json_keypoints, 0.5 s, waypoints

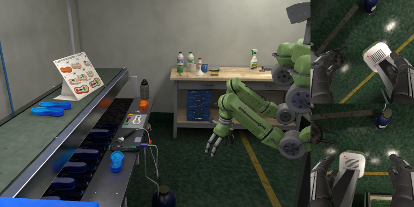R 349 -197 215, 13 9 -99, 14 -99 -8, 124, tips 18 -70 147, 18 70 147, -18 70 147, -18 -70 147. L 375 82 222, 10 -11 -99, -63 -78 2, 124, tips 18 70 147, 18 -70 147, -18 -70 147, -18 70 147. Base. Camera 390 1292 869, 23 -91 -33, -97 -24 -1
{"right": {"points": [334.0, -208.6, 333.5, 339.0, -126.2, 220.6, 359.4, -268.2, 209.5], "thumb": [18.4, -70.1, 146.9], "index": [18.4, 69.8, 147.1], "middle": [-18.4, 69.8, 147.1], "ring": [-18.4, -69.8, 147.1]}, "left": {"points": [362.5, 95.1, 341.1, 329.3, 26.5, 223.7, 420.0, 138.1, 221.0], "thumb": [18.4, 70.2, 146.8], "index": [18.4, -69.6, 146.9], "middle": [-18.4, -69.6, 146.9], "ring": [-18.4, 69.6, 146.9]}, "base": [0.0, 0.0, 0.000]}

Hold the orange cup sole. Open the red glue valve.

{"right": {"points": [371.3, -211.4, 352.5, 377.6, -136.5, 238.9, 395.8, -264.0, 229.2], "thumb": [18.4, -62.3, 146.1], "index": [18.4, 60.8, 146.4], "middle": [-18.4, 60.8, 146.4], "ring": [-18.4, -60.8, 146.4]}, "left": {"points": [367.2, 94.1, 347.5, 345.1, 39.1, 229.9, 413.6, 123.5, 227.8], "thumb": [18.4, 55.0, 146.9], "index": [18.4, -47.9, 146.9], "middle": [-18.4, -47.9, 146.9], "ring": [-18.4, 47.9, 146.9]}, "base": [0.1, -0.3, 0.000]}
